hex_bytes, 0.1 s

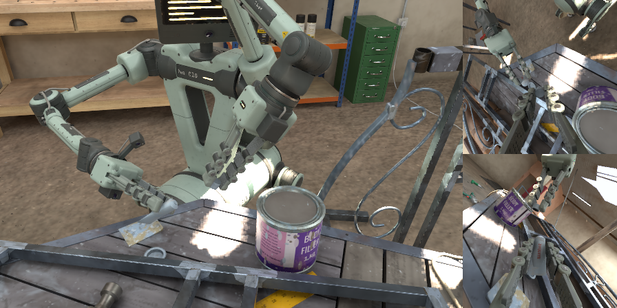R -125 427 526, 73 -1 -68, -54 -61 -58, 26. L -20 369 526, -52 85 -3, 80 50 33, 18. Camera 505, 0 52 85, 100 0 0

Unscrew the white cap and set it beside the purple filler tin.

7F97FB81392577986BFF28088D88B163F79C8D9FFF
